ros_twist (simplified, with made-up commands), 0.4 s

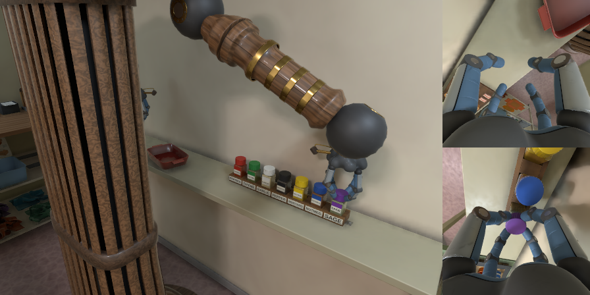R 509 -516 973, 0 0 -100, 88 -47 0, 40, tips 0 -28 178, 27 0 177, 0 31 178, -32 1 178. L 439 593 1034, 1 0 -100, 0 -100 0, 75, tips 0 47 179, 47 0 179, 0 -47 179, -47 0 179. Base. Camera -477 -788 1531, 71 59 -39, 65 -76 1

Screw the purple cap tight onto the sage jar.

right_twist: {linear: {x: 0.002, y: 0.003, z: -0.001}, angular: {x: -0.01, y: 0.00, z: -1.78}}
right_gripper: {position: 0.025}
right_thumb: {thumb_x: 0.000, thumb_y: 0.000, thumb_z: 0.000}
right_index: {index_x: 0.000, index_y: 0.000, index_z: 0.000}
right_middle: {middle_x: 0.000, middle_y: 0.000, middle_z: 0.000}
right_ring: {ring_x: 0.000, ring_y: 0.000, ring_z: 0.000}
left_twist: {linear: {x: 0.000, y: 0.001, z: 0.000}, angular: {x: 0.00, y: 0.00, z: 0.00}}
left_gripper: {position: 0.075}
left_thumb: {thumb_x: 0.000, thumb_y: 0.000, thumb_z: 0.000}
left_index: {index_x: 0.000, index_y: 0.000, index_z: 0.000}
left_middle: {middle_x: 0.000, middle_y: 0.000, middle_z: 0.000}
left_ring: {ring_x: 0.000, ring_y: 0.000, ring_z: 0.000}
cmd_vel: {linear: {x: 0.000, y: 0.000}, angular: {z: 0.000}}
